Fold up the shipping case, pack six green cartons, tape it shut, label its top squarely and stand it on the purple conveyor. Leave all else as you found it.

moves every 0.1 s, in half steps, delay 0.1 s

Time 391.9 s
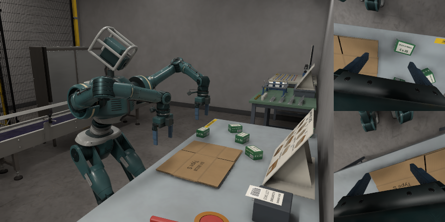C515 R490616539500600500559500581110e432543495 L547608614499600501559500581110e513534679

hold
B505502503
B516508511
B530515520
B541520527
B543521529
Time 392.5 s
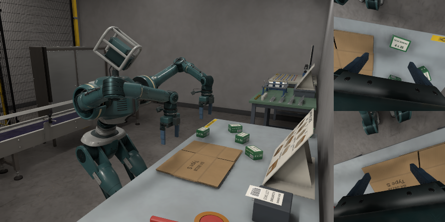C515 R505616542500600500554500584110e450542494 L558608620499600501554500584110e522534682

B537518525
B525512517
B510504507
hold
hold
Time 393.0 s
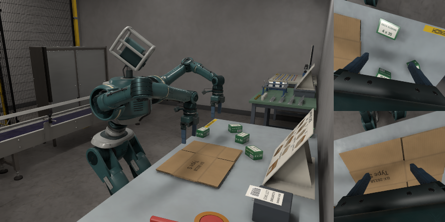C515 R522617544499600500550500587110e469543494 L570608625499600500550500587110e530534686

hold
hold
hold
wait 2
L503500502499500497500
L507498504499500494500
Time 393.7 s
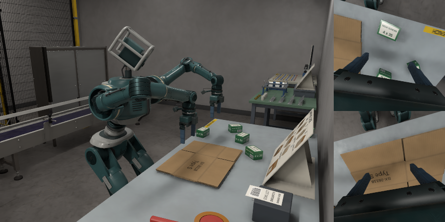C515 R521616544500600500550500587110e468543494 L570608625499600500550500587110e530534686

L512498508495500492500
L517498511493500488500
L519496515493498486500
L522494514492500483500e483510527
L527492513490500479500e479510529
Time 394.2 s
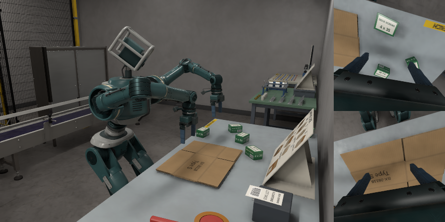C515 R521616544500600500550500587110e468543494 L573607628508600496549500587110e527536691

L528492511487502475500e477518535
L527494513486502474500e475526539
L528498516487502475500e477534540
L528504516489504474500e477542540
L524510511489508474500e478550538
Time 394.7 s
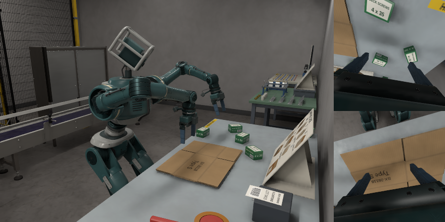C515 R521616544500600500550500587110e468542494 L582606632532593483551499586110e520544702

L519510500487510472500e480558535
L516510486486512470500e483564530
L512508470485516469500e488566523
L513504454485522464500e496576514
L516498439486526460500e505580508
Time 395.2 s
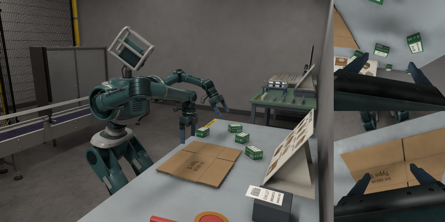C515 R521617544500600500550500587110e468543494 L586608629550580468559496581110e516558709

L512492422487532454500e511576498
L512476412488540445500e514560490
L513454411493548434500e512546489
L512440419500552423500e512532489
L506428425502554416500e513526487
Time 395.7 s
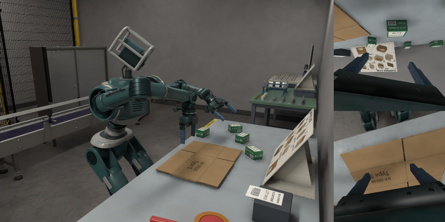C515 R521616544500600500550500587110e468542494 L589603608565546439576471559110e519577708

L493416422504554410500e519528481
L476414420504552405500e526526474
L456424417507552404500
L436442415511552405500
L421462420514554404500
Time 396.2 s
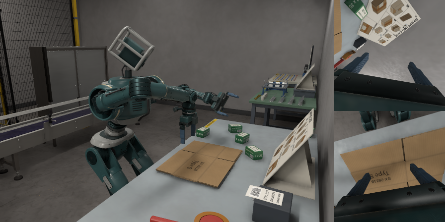C515 R521616544500600500550500587110e468543494 L584582586544499410545414523110e525584702

L409484427519556405500
L405508436522556407500
L408530447524556408500e538492456
L420550462526554412500e536480459
L431564477530554417500e534474458
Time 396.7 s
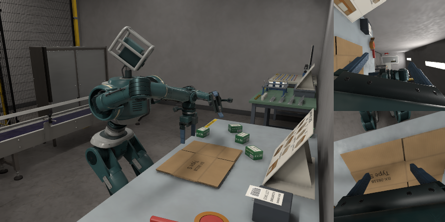C515 R521616544500600500550500587110e468543494 L558581567483503402457410504110e537583688

L448572492534554422500e531472460
L467576507536552426500e529466459
L487576520536550430500e525466461
L505572532537546436500e521464464
L522562540540542442500e518458469
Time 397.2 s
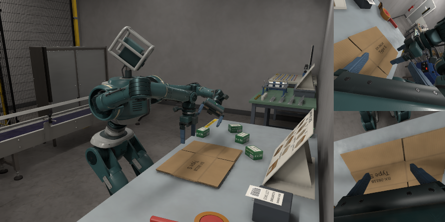C515 R521616544500600500550500587110e468542494 L548599567459549423414452516110e543576679

L533550548542538446500e515458469
L541538550540532452500e511460472
L546526551537528457500e508460477
L548516550536524463500e505464482
L546506547533520467500e504470483
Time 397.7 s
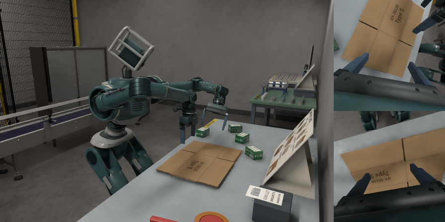C515 R521616544500600500550500587110e468543494 L559612581475590464408490539110e547564671

L542500542529516474500e503474485
L537496536524512477500e501476487
L531494530521508483500e500482493
L522494521515506488500e501486491
L513496513509504494500
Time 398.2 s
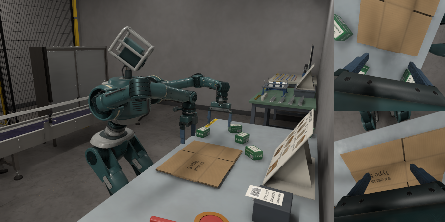C515 R521616544500600500550500587110e468543494 L569612591492599487412499548110e547559668

L506498506
L502498501501500498500
hold
hold
hold
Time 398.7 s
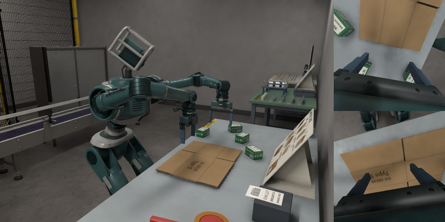C515 R521616544500600500550500587110e468543494 L570612592495599491413500550110e547557668

hold
R498504484503532499500 L500506500500500500460
R498508470504564500500 L500512500
R496510462504576500500 L498514499
R498510463504576500500 L500514500
R498510463504574500500e476490485 L499514502
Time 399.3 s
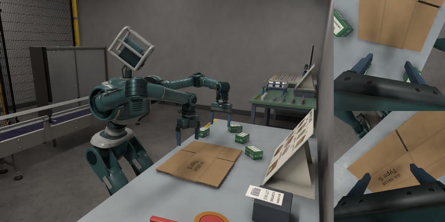C515 R520618537501600503586498550110e464543490 L570614592495599491413500550081e547558668

R498510463504574500500 L499514502
R498510463504576500500 L500514500
R498510463504576500500 L500514500
R498508463505574503500 L500514500
R498508463505574503500 L500514500
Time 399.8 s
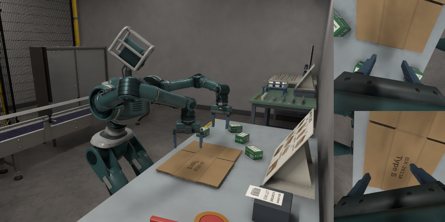C515 R520621528503600506599498489110e459542487 L570618592495599491413500550070e548560668

R498510463505576503500e480494490 L500514500
R496510462507576504500e480494490 L500514500
R498510463507574504500e480496490 L500514500
R498510463507574504500e480498490 L500514500
R498510463507574504500e481508485 L500512500
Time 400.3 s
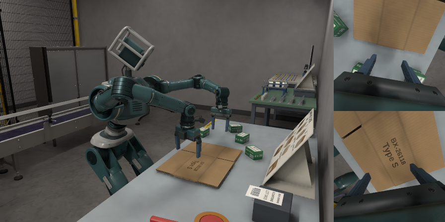C515 R519624518504599510568504427110e453541483 L570621592495599491413500550070e548561668

R498510463508574505500e481520481 L500512500
R496510462507574507500e482516484 L500514500
R498510463507574507500e480520483 L500514500
R497510465507574507500e480522483 L500514500
R496510462509574508500e480512487 L500514500
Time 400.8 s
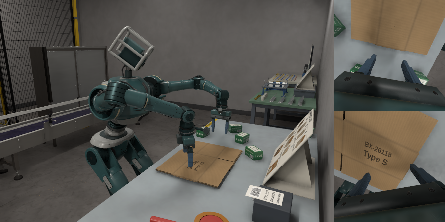C515 R518626508507599513504513401110e448545479 L570625592495599491413500550070e548562668

R498510463509574508500e482512488 L500512500
R498508466507570507500e483520486 L500512500
R499506480505544503500 L500508500
R500502493
hold
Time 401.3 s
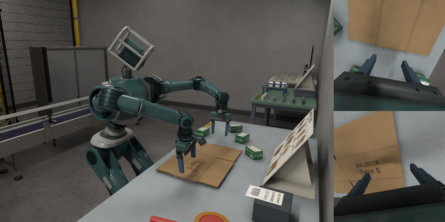C515 R517628500509598515451518415110e443549476 L570628592495599491413500550070e548564667

hold
R500518504499500502500 L498522499
R500536507 L497544498
R502544508 L498552496
R503540507 L498548496
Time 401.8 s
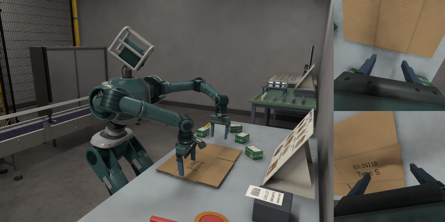C515 R517633501508599515451517415110e445551476 L570634592495599491413500550070e548566667

R503534507 L497542498
R502526504 L498536499
R502520504 L500528500
R502516504 L500520500
L500510500
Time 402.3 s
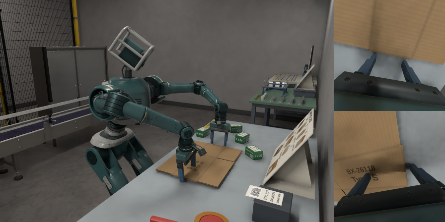C515 R518641502508599515451517415110e448554476 L569643591495599491413500550071e549570665

hold
hold
R505504510 L498508499
R510502518 L498506496
R514500526 L497504493
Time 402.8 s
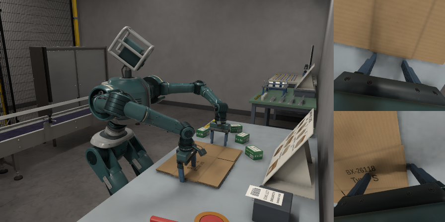C515 R519641504508599514451516414110e450554477 L569643591494599492413499550070e549570665

R513496525 L495502492
R512480522 L495502492
R513466520
R514472523
R514488526
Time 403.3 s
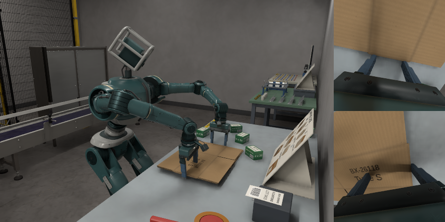C515 R521637507507599513450515415110e451553478 L570643592495600493413499550070e549570665

R515496529 L492502487496500502500
R515496531 L491502485
R517496533
R518494535
R518478535510498495500 L486502477
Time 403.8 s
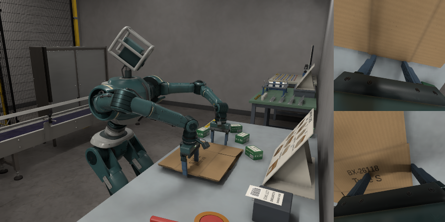C515 R522637509506599511450512414110e454552480 L570643593496600494413499549070e549570665

R516462534 L484502473
R514454530 L482502472
R511456524512498493500e487482499 L482502469
R506458516 L480502465
R505458515 L480502465
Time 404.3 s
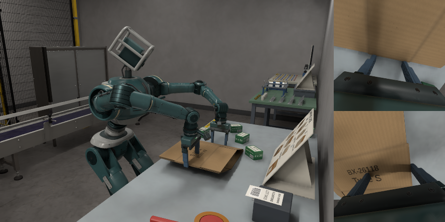C515 R523627510506599512451513414110e453547481 L570643592496600494413499549070e549570665

R508458517510500495500 L482502469
R510458518 L484502470e503498488
R509460520 L482502469e504496486
R508462517508500495500 L484502473
R505476510
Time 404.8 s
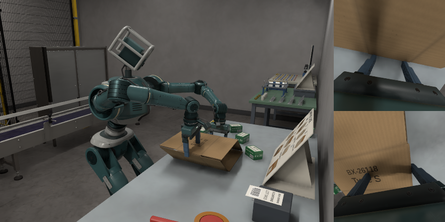C515 R524614513509598515451518415110e450542481 L567643587495600493413499550070e550569661

R504492505 L492502487
hold
hold
R500488500505500496500 L492502487485500509500
R500476500508500495500 L489500481471500515500
R503470507510498495500 L486498477467500517500
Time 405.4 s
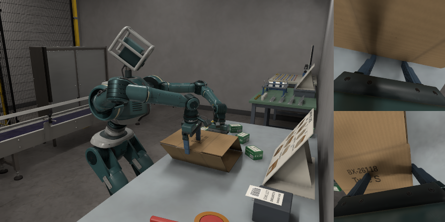C515 R524612513510598517451520415110e449542480 L566643586493599489413499550070e550570662

R507472512510498495500 L485498476467500517500
R509476515508500495500 L485496476469500518500
R511476519508500495500 L484496473466500519500
R512480522508500495500 L485496471467500517500
R512484522508500495500 L486496474467500517500
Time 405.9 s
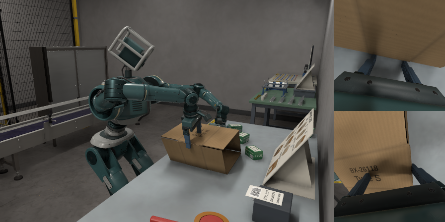C515 R526604516514596525452529417110e447542480 L563642580476588459413499550070e547577670

R511488519509500494500 L486498474467500517500
R509492515510500495500 L486498474469500515500
R507496514509500497500 L486498474470500516500
R510500518 L486500474473500516500
R517508533497500501500 L490500482483500508500
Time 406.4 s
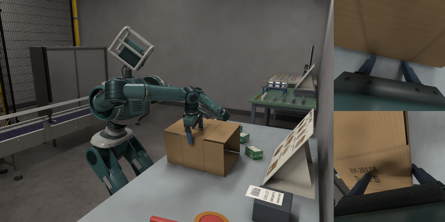C515 R528602520518593532453536419110e447543480 L559641574465571439413500550070e545584672

R522514543493500503500 L495496492493500503494
R516518530 L514480523
R505520510494500506500 L531456556497498501500
L537434564500494507500e486468543
R499512502 L527428551500488519500e491466532
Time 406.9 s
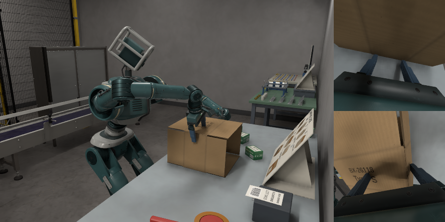C515 R532602527518594530453535419110e453541483 L563635580462564433413499549064e543583678

R507516514e518494516 L518442531500482529500e491480521
R516520530495498504500 L512460522500478536500
R521526537492498505500 L510470518500476540500
R518532535491500506500 L508476517501478543500
R516536530491500506500 L508480517502480544500
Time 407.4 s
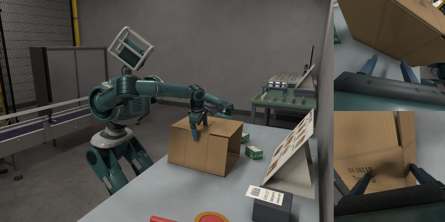C515 R536603533517594530453534419110e458540487 L566622587458553427409475534064e541580683

R515540529490500508500 L509480520503480543500
R514544526488498507500 L509480523503482543500
R512548522487498508500 L509480523502482544500
R510552518487500508500 L509482520502484544500
R512538522488500507500 L507478522504488545500
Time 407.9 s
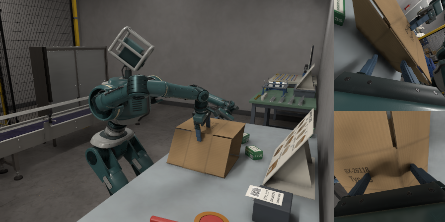C515 R541609542514596525452529417110e467541494 L569617593453537420423438517064e539581685

R506528513 L506474523504490545500
R496530502 L507468522501490546500
L509466520500492548500
L510468521501492550500e501496498
L508482524503492550500
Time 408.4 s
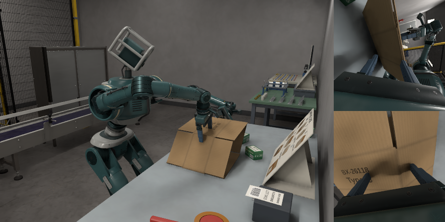C515 R542613545513596523452527417110e471542497 L571611599449520416454412507064e539582686

L507482526505492548500
L508484524506494547500
L510484521505494544500
L506492513501496527500
L501498506
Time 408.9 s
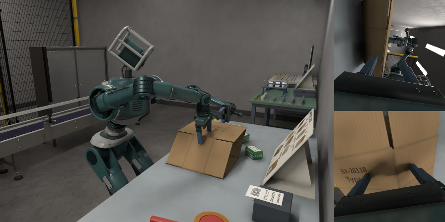C515 R542614545512597521452524416110e472542498 L574605606450502414496400500064e538582687

L500500500500500500500
hold
hold
hold
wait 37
R488486478501500498500
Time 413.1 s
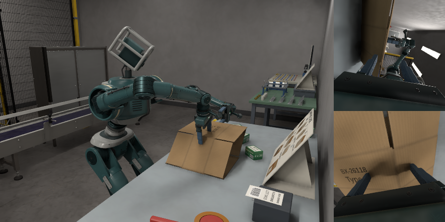C515 R542614545512597521452524416110e472542498 L574605607450500413500400500064e538582687

R478466460507500497500
R473458449508500495500
R472464448508500495500
R469472444507500497500
R467476441508500495500
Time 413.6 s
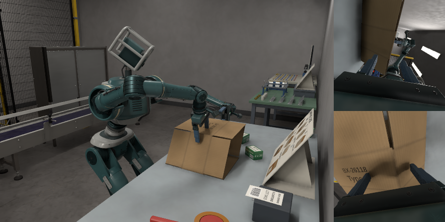C515 R537606535515595526453530417110e462541489 L574605607450500413500400500064e538582687

R461474432515500491500
R456468421525500487500 L498500496
R453466417529500485500e402534446 L486506477
R455466418530500484500e404536457 L476512456
R457478430534500481500 L471516445
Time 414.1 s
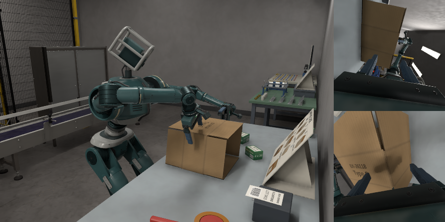C515 R526598516524587542457549424110e440546475 L572605605450500413500400500064e538582687

R464494441540500478500 L469516444
R473512461544500476500 L469514444
R483524479547500476460 L471514445
R488534492545500474460 L471514445
R491538499545500474460 L472514448
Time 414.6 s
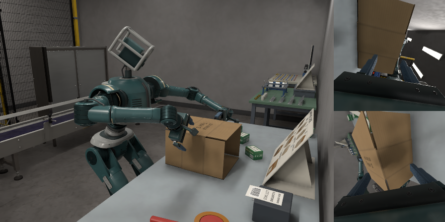C515 R517599503541555573472584453102e418566468 L563610588450500413500400500064e539585684

R491540499545500474466 L482510469
R491540499545500474500
R491540496545500474500 L500500500
R491536496541500477500
R494522498526500486500
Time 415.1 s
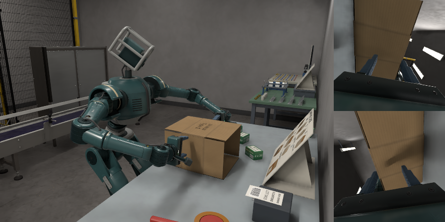C515 R514608502549514586493599488063e417579469 L560611583450500413500400500064e540586683

hold
R502500501
Re503492499
hold
hold
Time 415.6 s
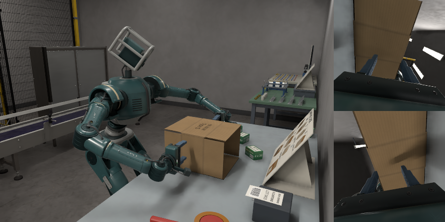C515 R514611502550500587499600500063e418583469 L560611583450500413500400500064e540586683

R507500512 L494500484
R514500523500502500500 L489500469
R516502527 L485502464500502500500e513496480
R514500526 L485502464e509500482
R515500524 L487500465e509502482
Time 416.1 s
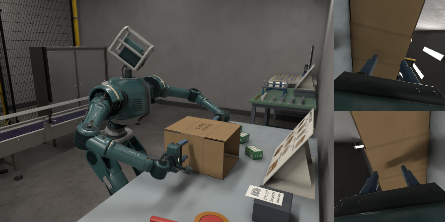C515 R516611506550501586499600500063e419584469 L558611578450500414500400500064e541586680

R514500523500502500500 L486502470e508502484
R514502523 L488500471500502500500e506506483
R513500520 L489500474
R508500513 L494502484
hold
